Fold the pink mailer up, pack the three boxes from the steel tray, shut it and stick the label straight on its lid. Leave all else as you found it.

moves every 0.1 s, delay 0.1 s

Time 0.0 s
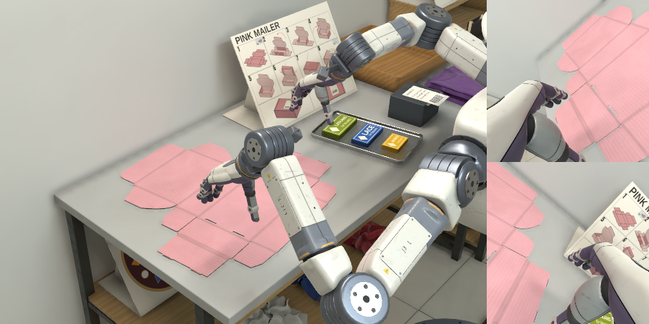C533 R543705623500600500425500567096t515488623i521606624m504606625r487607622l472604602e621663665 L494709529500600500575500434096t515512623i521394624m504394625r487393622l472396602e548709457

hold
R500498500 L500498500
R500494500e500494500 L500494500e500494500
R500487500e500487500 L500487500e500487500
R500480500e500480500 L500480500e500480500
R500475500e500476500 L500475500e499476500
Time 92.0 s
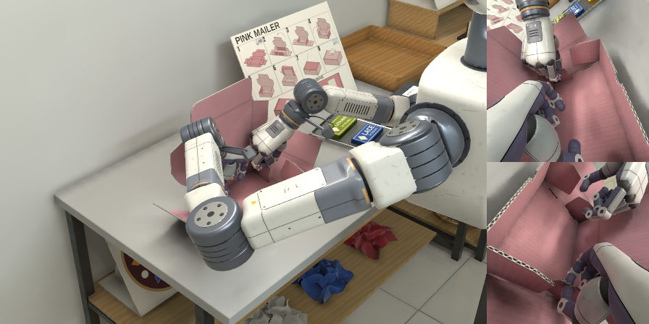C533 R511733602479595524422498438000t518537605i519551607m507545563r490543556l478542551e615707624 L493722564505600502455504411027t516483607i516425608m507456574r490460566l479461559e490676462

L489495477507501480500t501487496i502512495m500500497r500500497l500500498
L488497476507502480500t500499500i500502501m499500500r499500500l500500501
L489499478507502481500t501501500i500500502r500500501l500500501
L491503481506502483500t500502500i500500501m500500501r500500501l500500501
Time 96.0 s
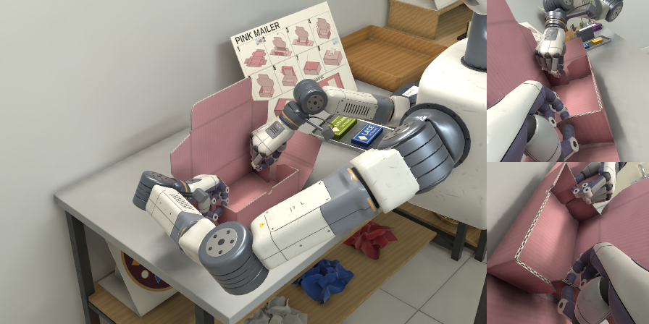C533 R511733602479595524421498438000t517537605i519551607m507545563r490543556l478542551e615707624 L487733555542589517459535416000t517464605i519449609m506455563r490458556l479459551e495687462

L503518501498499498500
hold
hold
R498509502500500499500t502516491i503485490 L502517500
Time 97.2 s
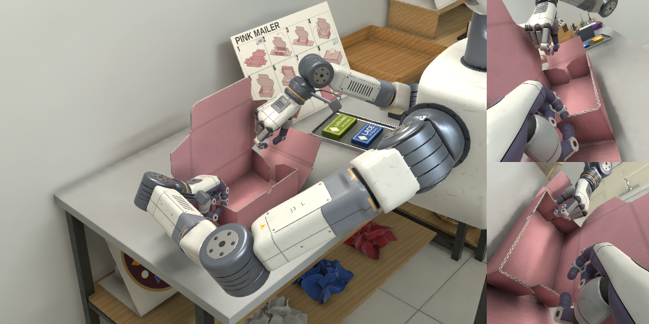C533 R516713602477597508426488434021t517521607i517572608m507543568r490540559l478540553e616702630 L487733555540590518459535416000t518464604i519449608m506455563r490457556l479458550e496687461

R517465504480491501500m500500505r500500505
R517466504480491500500r500499503l500500502
R516468504481491500500m500501502r500500502
R509480504488494500500r500500502l500500502
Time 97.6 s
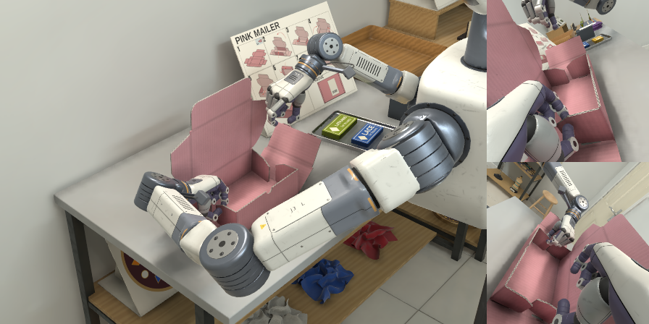C533 R524699601477595480434470431026t516519606i516575608m507543573r490540564l478539557e619699633 L487733555540590518459535416000t518464604i519449608m506455563r490457556l479458550e496687461

R502492503
Rl500500502
R497502501499500499500r500500501
hold
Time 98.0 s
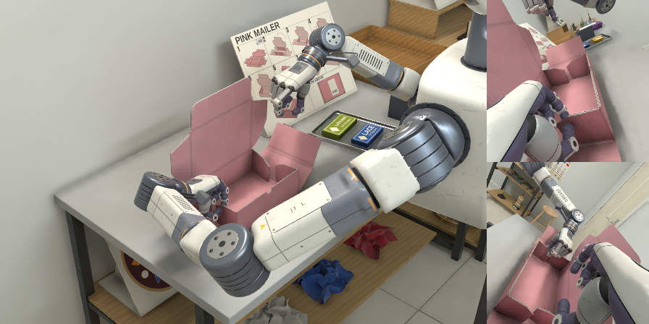C533 R525697602477594475436466431026t516519606i516575608m507544574r490540566l478539559e620699634 L487733555540590518459535416000t518464604i519449608m506455563r490457556l479458550e496687461

hold
Rt500499501i500501502m500500501l501500500
R497502502500500500500t502495509i500507511m499501512
Rt501486516i501518517m498514535
Rt498476515i505525513m499537546
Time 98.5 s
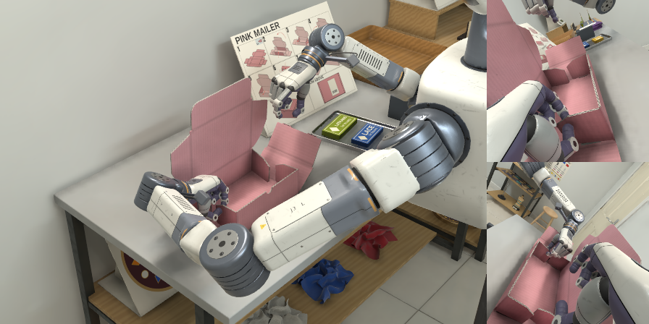C533 R525697602477594475436466431038t518512616i516586620m505545591r490540566l479539559e620699633 L487733555540590518459535416000t518464604i519449608m506455563r490457556l479458550e496687461

Rt499476507m501557535
Ri506506500m502545515
Rt499493499i504503499m501526501
hold
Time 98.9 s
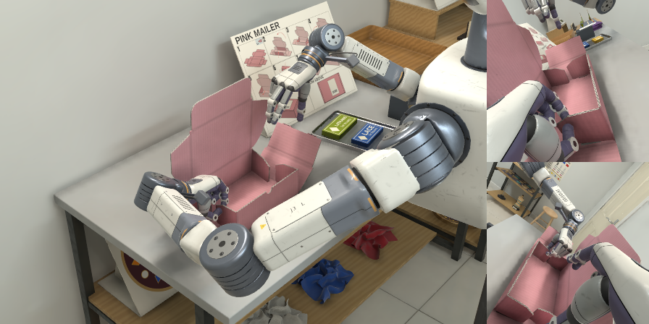C533 R525697602477594475436466431096t516488623i523601626m506603626r490540566l479539559e620699633 L487733555540590518459535416000t518464604i519449608m506455563r490457556l479458550e496687461

hold
R507506513497500502500t500509501i500492500m500491500
R517511526495500504500t500516501i500489500m500488500
R524514535493500506500t500515501i500490500m500488500e536510495
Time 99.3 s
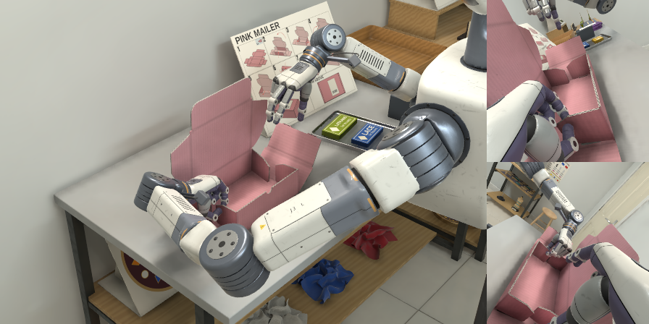C533 R528698606474593472437462432084t515497624i523594626m506597625r490540566l479539559e625700633 L487733555540590518459535416000t518464604i519449608m506455563r490457556l479458550e495687461

R524513535493500506500t500513500i500490499m500488500
R523514534493500506500t500513500i500489500m500488500
R523514533493500506500t500506500i500489500m500488500
R523514533493500506500t500504500i500495500m500495500
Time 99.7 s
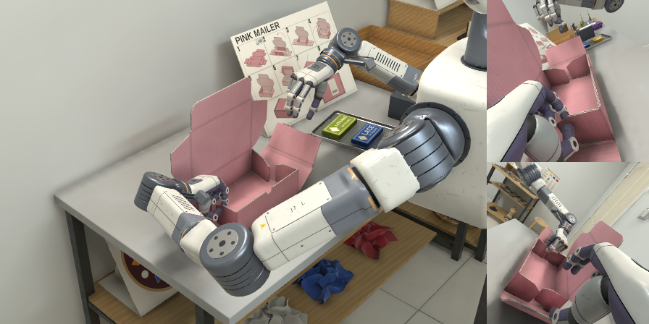C533 R538702618466587464441450436055t515512624i523582625m506582625r490540566l479539559e637703631 L487733555540590518459535416000t518464604i519449608m506455563r490457556l479458550e496687461

R523514533493500506500t499500500i501500500m500499500
R520514530493499506500t500510499i500496499m500496499r500500499l500500499
R516516526493499505500t500502500i500499500m500498500r500501500l500499500
R509519516494500504500t501509499i499494500m500494499r500500499l500500499
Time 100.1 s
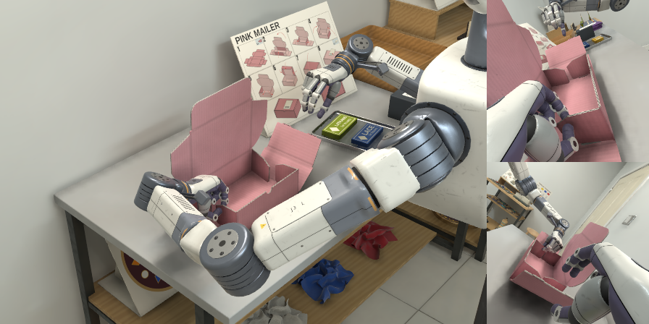C533 R547707629459580456446439441045t515518624i524578625m506578625r490540566l479539559e643705629 L487733555540590518459535416000t518464604i519449608m506455563r490457556l479458550e496687461

R502521507495500504500t500497500i500501500m500501500r500500501l500500501
R496523500496500504500
R493523497496500503500
R493525496495500503500
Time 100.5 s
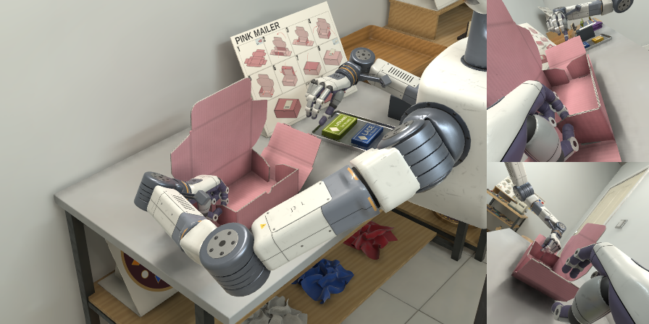C533 R547715630454574451450433445048t515516624i524579625m506579625r490540567l479539560e643709625 L487733555540590518459535416000t518464604i519449608m506455563r490457556l479458550e496687461

R493525496495500504500r500500499
R493524496496500504500
R493524496496500503500
R493524496496500503500
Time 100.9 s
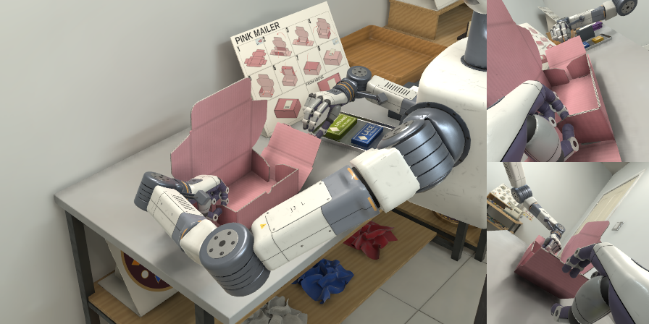C533 R545723628450568446454427450049t515515624i524579625m506579625r490540566l479539560e641713620 L487733555540590518459535416000t518464604i519449608m506455563r490457556l479458550e496687461

R491521494496500503500
R484504486497500502500
R477485478
R471474470e493503498
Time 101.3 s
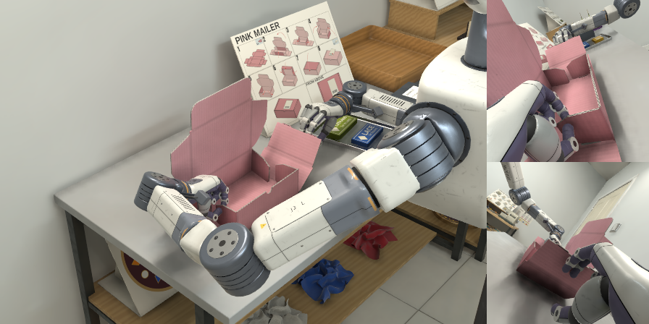C533 R540725622448564444456423453049t515515624i524579625m506579625r490540566l479539560e637716617 L487733555540590518459535416000t518464604i519449608m506455563r490457556l479458550e496687461

R469473467502500498500e491502500
R466478465503500497500e486501500
R465484464505500496500
R466492466507500494500
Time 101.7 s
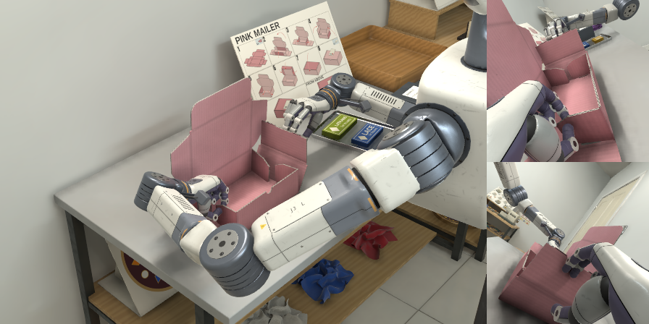C533 R528716608451569446454427449048t515515624i524578625m506579625r490540566l479539560e632716617 L487733555540590518459535416000t518464604i519449608m506455563r490457556l479458550e495687461

R469499469508500492500
R474505474510501490500i500501501
R479511479512501488500
R485515486514500487500
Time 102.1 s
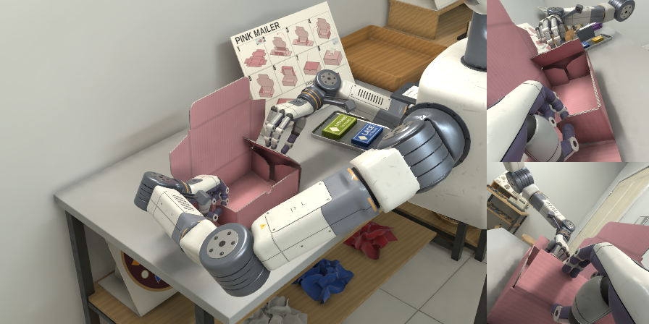C533 R519717598460581457445441441049t515515624i524578626m506579625r490540566l479539560e625714619 L487733555540590518459535416000t518464604i519449608m506455563r490457556l479458550e495687461

R489518491514500486500
R492519495514500487500
R494519497513500488500
R496514499508500492500t501505500i500498499m500498500
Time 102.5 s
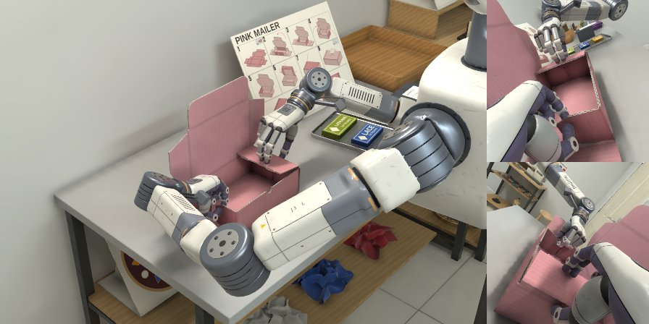C533 R517723595475593473437463431052t515513624i524580626m506580625r490540566l479539560e619710622 L487733555540590518459535416000t518464604i519449609m506455563r490457556l479458550e496687461

Rt501509500i500496499m500496500r500500498l500500498
Rm500497500r500500497
R497504501500500499500m500496500r500500497l501500497
Rr500500497
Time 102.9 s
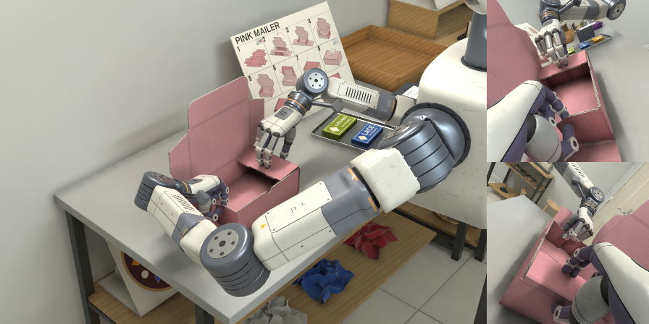C533 R517724596478595476436468430048t515515624i524577625m506579625r490540563l479539557e618709623 L487733555540590518459535416000t518464604i519449609m506455563r490457556l479458550e496687461

Rl501500498
R497505501501500499500r500501498l500501498
R497509501504500496500
R497514502507500492500
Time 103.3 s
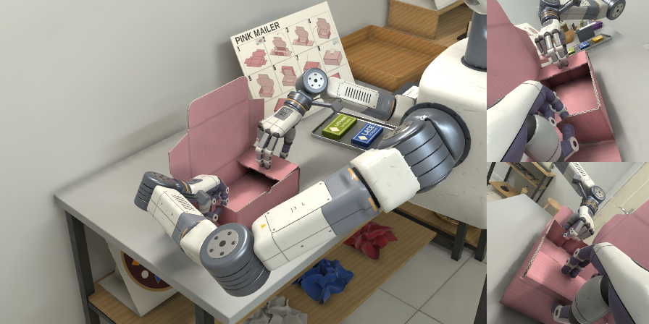C533 R517725596480596479435471430047t515516624i524576625m506579625r490541561l479540555e617709623 L487733555540590518459535416000t518464604i519449609m506455563r490457556l479458550e495687461

R497518502511500488500r500500501l500500501
R498517503512500488500t500507499i500497500m500495499
R500514504509500491500r500500502
R501510505t500505499i500497500m500496500
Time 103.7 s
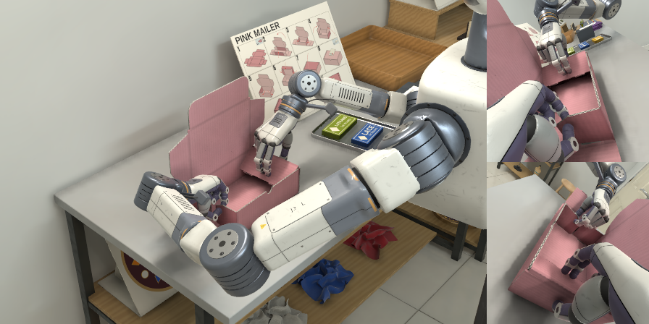C533 R518730597493599493433490427038t515521624i524574625m506575624r490541562l479540556e613706625 L486733555540590518459535416000t518464604i519449608m506455563r490457556l479458551e495687461

R501507504501500498500t500504500i500497500m500496500l500500501
Rt500503500
Rt500503500i500497500m500496500
Rt500503500i500496500
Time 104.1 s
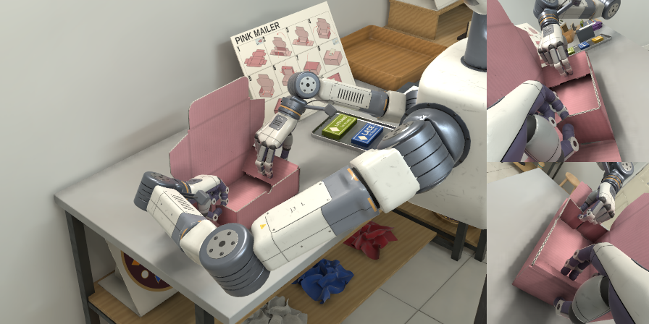C533 R519731597494600494432491427033t515525624i524572625m506573625r490541563l478540557e613706625 L486733555540590518459535416000t518464604i519449608m506455563r490457556l479458551e495687461

Rt500503500m500496500
R500503504497500502500t500504499m500496499
R502503506492500507500t500504499i499496499m500495499
R503502507490500509500
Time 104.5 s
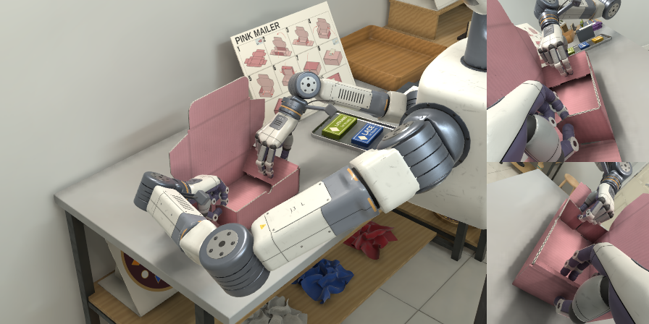C533 R519731598490599490433486427030t515527623i524571625m507572625r490541563l478540557e616707625 L486733555540590518459535416000t518464604i519449608m506455563r490457556l479458551e495687461

R501502506493500506500i499495499
Ri500496500
hold
hold
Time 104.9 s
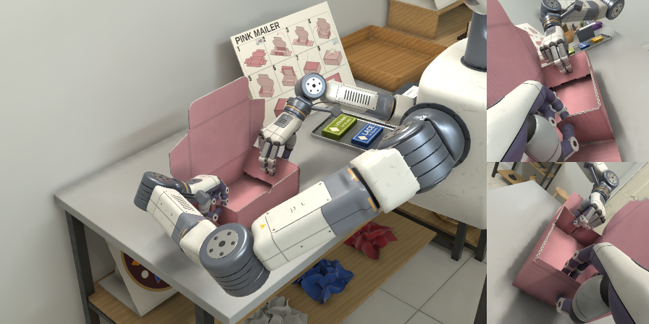C533 R519731598485598484434478428027t515529623i524570625m507571625r490541563l478540557e618708624 L486733555540590518459535416000t518464604i519449608m506455563r490457556l479458551e495687461

R499508502497500502500t500502500i500496499m500496499
R498513502496500503500 L502516500t502485492i505518485
R499518502496500502500 L500510500498500498500
R500522502t500504500 L499504500500500499500t502486492i504517486
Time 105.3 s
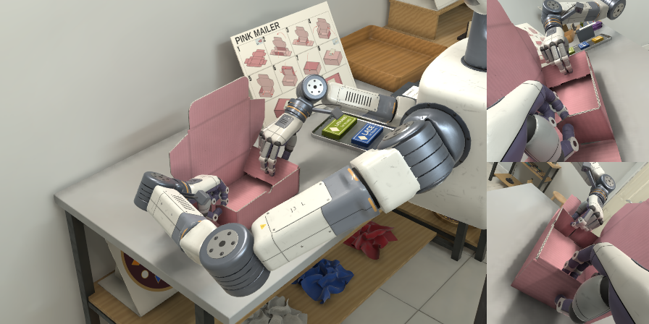C533 R519732598480596481435473429026t515528623i524568625m507568624r490542561l478540557e620709623 L486733555540590517458535416000t518464604i519449608m506455563r490457556l479458551e495687461

R500524502500500497500i499497500m499497500 L498503501500500499500t502487493i504517487
R500525501502501494500t501506499
R501525501503501492500t501508498i500497499m500497499r500498503l501500499 L500503502i504516487
R501525500504500490500t501511498i500496499m500496499
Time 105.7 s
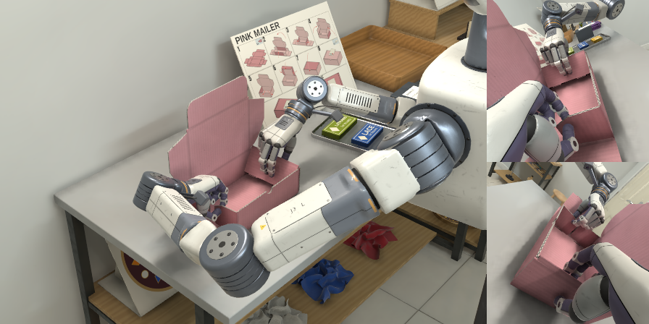C533 R519732598481597486435477428024t516527624i523566625m506566624r490543557l478540556e619709624 L486733555540590518458535416000t518464604i519449608m506455562r490457556l478458551e495687461

R501525500503500490500t500512497i500496499m500496499
R501524501501500492500t500512497i499496499m500496499r500498504l500500499
R502524501499501494500t501513496
Rt501514496i499496499m500497499r500499504 Li504515488
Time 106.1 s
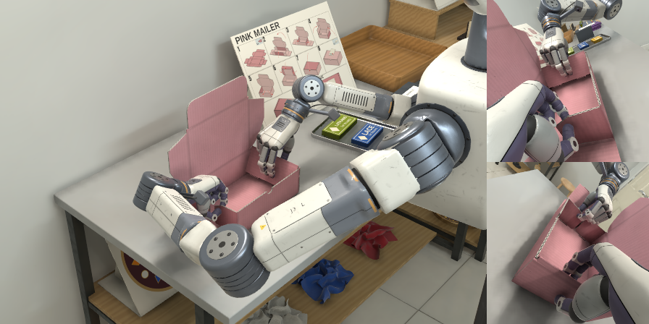C533 R519733598487599493433486427020t516528624i523563624m506564624r490543556l478540555e617707625 L486733554540590517458535416000t518464604i519449608m506455562r490457556l478458551e495687461

R502523501t501515496m500496499
Rt501516496i500495499l501500499
Rt501517495m500496499r500499504
R501518502t501518495m499495499l500501499 Lt502484491i504518486
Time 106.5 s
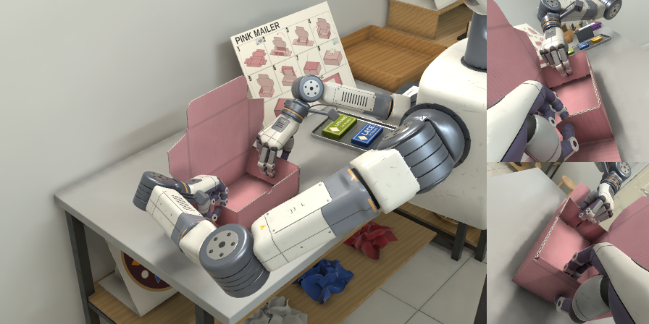C533 R518733598488599493433487427019t516528624i523562624m507563623r490543555l479540554e616707625 L486733555540590517458535416000t518464604i519449608m506455562r490457556l478458551e495687461

R498509503495500497500t501519494i499495498m499495498 Lt502484490i504519485
R497505503492500500500t501520494i499494499
R498505504488500506500t502521493i499494498m500494497r500499503 Lt502483490
R499506503488501507500t502523492i499494498
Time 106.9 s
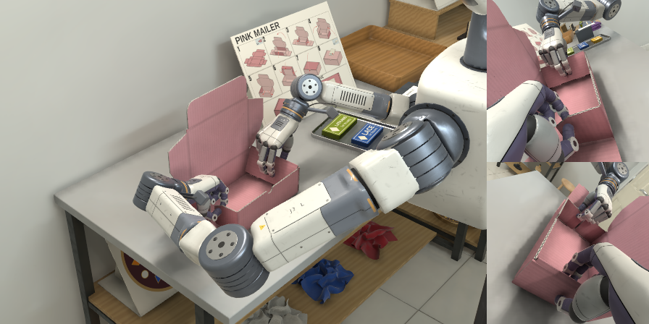C533 R518732598486598487434481427019t515528624i523561624m506562623r490543557l478541554e617708624 L486733555540590517458535416000t518464604i519449608m506455562r490457556l478458550e495687460

R500507502491501504500t502525492i499494498
R499508502495501501500t503526491
Rt503528490i499494498m500494498l501500499
Rt503529489i499493498r500498500
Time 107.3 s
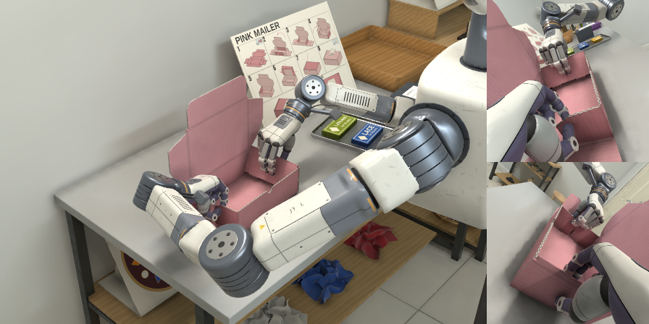C533 R518732598481597482435474428018t515527624i523561624m506561623r490544558l478541553e619709623 L486733555540590517458535416000t518464605i519449608m506455562r490457556l478458550e495687460

Rt503530489
R498510502t504531488i499492497m499493497r500499499 Lt502485491i504517486
R498512502t504532487l500501499 Li504517487
R498516501i499491496m499491496 Lt502486491i504516487
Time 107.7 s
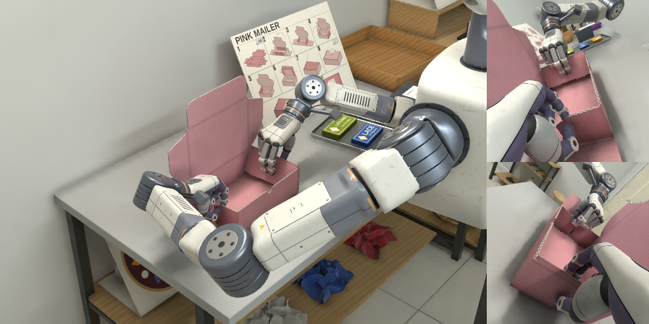C533 R518732598481597482435474428017t515528624i522560624m506561623r490545558l479541553e619709623 L486733555540590517458535416000t518464605i519449608m506455562r490457556l478458550e495687460

R498520501t503531488m500492496r500499499 Lt502487492i504516488
R499522501498501497500t503530488i499492497l500500499
R499524500499501495500m500493497
R498524500501501493500
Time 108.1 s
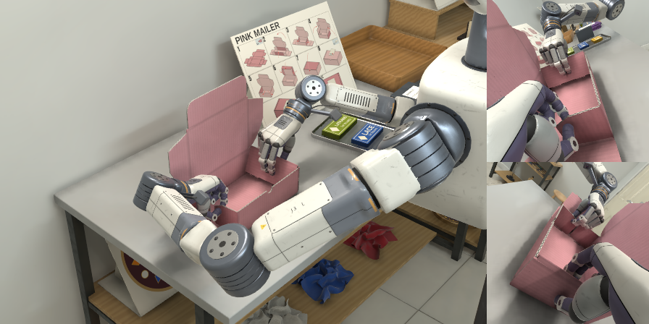C533 R518732598482597485435476427017t516528624i522559623m506560622r490545557l478542551e618709624 L486733555540590517458535416000t518464604i519449608m506455562r490457556l478458550e495687461

R498524500502501492500i499493498
R498524499502501492500t502529489r500499499
R498524500501501493500m499495498
R499523500 Li504515489
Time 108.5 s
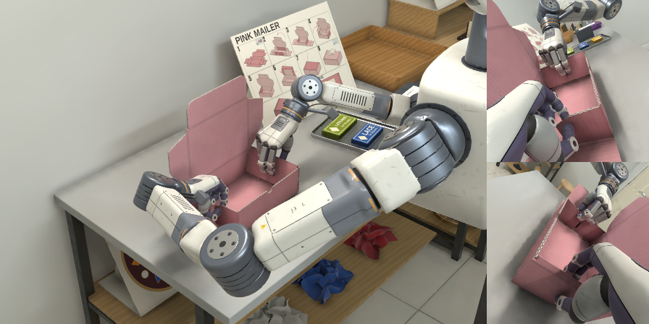C533 R518733599488599492434486426014t516529623i522557623m506558622r490544555l478542551e615707625 L486733555540590517458535416000t518464604i519449608m506455562r490457556l478458550e495687461

hold
hold
R498513502495501498500t503534486i499492497m500493497 Lt502484490i504518486
R497506503494501500500t503535485 Li504518485
R498505504490501504500
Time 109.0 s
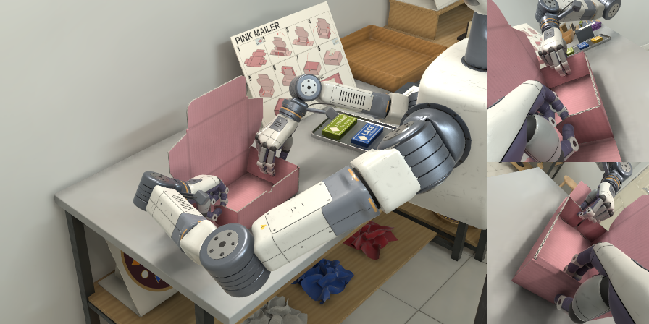C533 R518733599490599492434487426013t516529623i522557623m506558622r490544556l478542551e615707625 L486733555540590517458535416000t518463604i519449608m506455562r490457556l478458550e495687461

R498506504487501508500m500492496
R499506502489502507500t504535484i499491496
R499507502
hold
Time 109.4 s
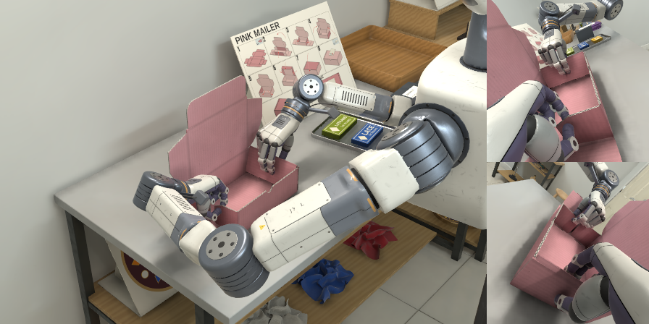C533 R518732599482597483435475428014t516529624i522557623m506558622r490545557l478542551e618709624 L486733555540590517458535416000t518463604i519449608m506455562r490457556l478458550e495687460

hold
R498510501t503530488i500494498m499495497 Lt502486492i504516488
R498512502t502526490i500497498m499496498 Lt502489493i503514490
R498516502t501523492i500498499m500498499 Lt501490494i503512491
R499520501t501521493i500498499m500499499 Lt501492495i502511492
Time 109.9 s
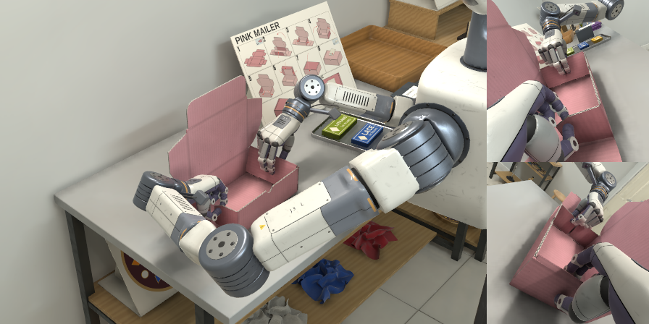C533 R518732599481597483436474428015t516529624i523558623m506559622r490545557l478542551e619709624 L486733555540590517458535416000t518463604i519449608m506455562r490457556l478458550e495687461

R499523501498501497500t501519494i500499500 Li502511493
R499524501499501495500t500518495m500499500 Lt501493496i502510493
R499525500501501493500m500499500
R499525500502501492500t500517495i500499500 Lt501494497i501509494
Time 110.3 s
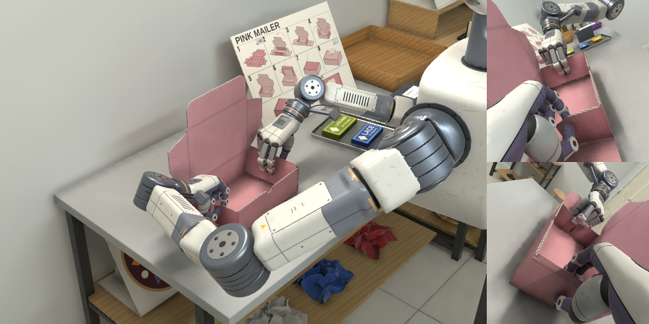C533 R517733599482597486435477427016t517528624i523559623m506560622r490544556l478542551e618708624 L486733555540590518458535416000t518463604i520449608m506455562r490457556l478458550e496687461

R499525500502501491500m500499500
R499524500500501492500t500516496
R499524500498501494500t499515496i499500500m499500500
hold
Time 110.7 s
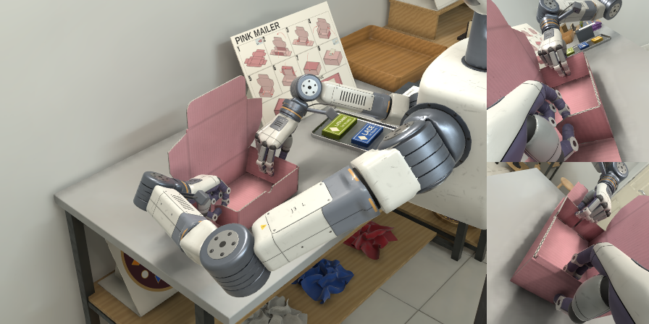C533 R517733599488599493434486427016t517529623i523559623m506560623r490544554l478542551e615707625 L486733555540590518458535416000t518463604i521449609m506455562r490457556l478458550e495687461

hold
Rm501500500 Lt501495497
hold
R499518501t501525492i500495498m500495498r500499503 Lt502489494i502514490m500501501r500501501l500500501
R498509502495500498500t502535485i499490496m499490495 Lt503484490i503518485
R497505503492500501500i499490496r500500502
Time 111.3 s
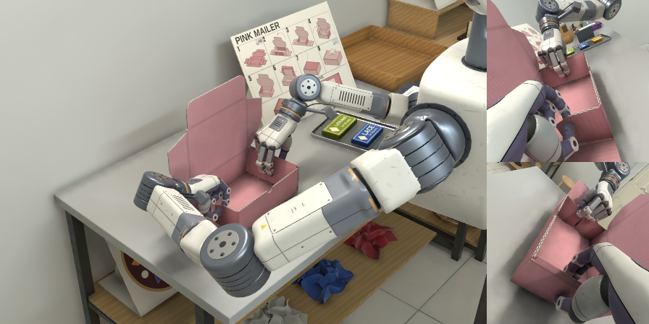C533 R517733599489599493433487427014t517529623i522558623m506559622r490543554l478542551e615707625 L486733555540590517458535416000t518463604i520449608m506455563r490457556l478458551e496687461

R497505504488501506500t503537484i499488496m500489496 Lt503481489i505520484r500499499
R498506503487501507500i499489496 Lm500499499
Rt503538482
Rm499490494
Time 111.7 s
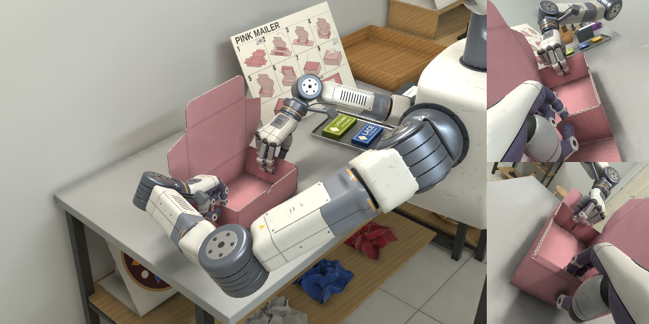C533 R517732600482597483435475428012t517529624i523556623m506557623r490545557l478542551e618709624 L486733555540590517458535416000t518463604i519449608m506455563r490457556l478458551e495687460

hold
Rt504537483
R498508501t503535485i498492497m500492495 Lt503483490i505519485
R498510501t502530488i499495498m500494497 Lt503486492i504517488l500500499
R498512502t502526490i499496498m500496497 Lt502487494i503515490
R498516502t501524492i500497499m500497498 Lt502489495i503514491
R498520502t501522493i500497499 Lt502490495i503513491
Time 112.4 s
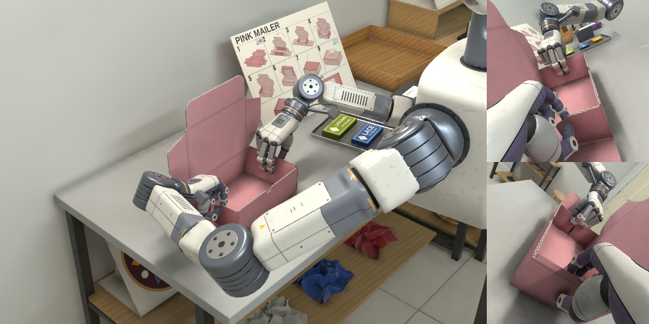C533 R517732600481597483436474428013t517529624i523557623m505558623r490545557l478542551e618709624 L486733555540590517458535416000t517463604i519449609m506455562r490457556l478458550e495687461

R499523501498501497500t500521493i500498499m500498499
R499525501499501495500t500520494 Lt502491496i502512492
R498525500501501493500
R498525500502502491500t500519494i499499499m500498499 Lt502492496i502511492
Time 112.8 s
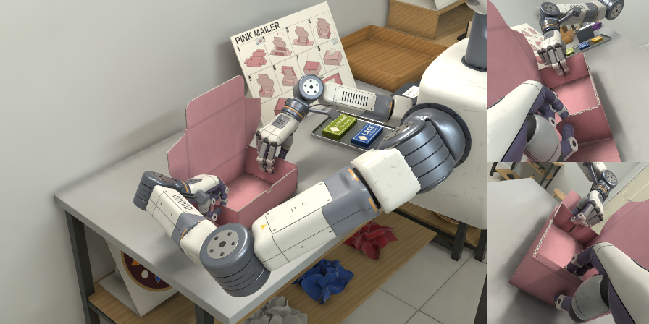C533 R517732600482597485436477427014t517529624i523557623m506558623r490544556l478542551e617708624 L486733555540590518458535416000t517463604i520449609m506455562r490457556l478458550e495687461

R498525500502501491500i499499500
R499525500501501493500t499518495m500499500 Li502511493
Ri500499500 L499504502
R500524500497501496500t499517495 Lt502492497
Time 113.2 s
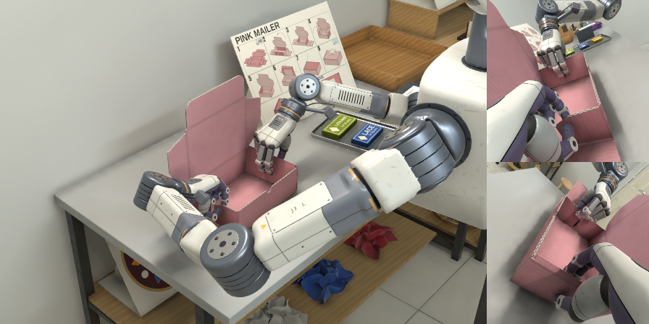C533 R517733600487599493434486426013t518529624i522558623m506558623r490543554l478542551e614707625 L486733555540590518458535416000t517463604i519449609m506455562r490457556l478458550e495687461

hold
hold
R498514502495501497500t500521494i500497499m500497499 Lt503490495i503512491m500500501l501500501
R497506503494501498500t501532487i499491497m500491496 Lt503484491i504518486r500501501
R497505504490500503500t502537483i498489495m500489494 Lt504481489i505520484
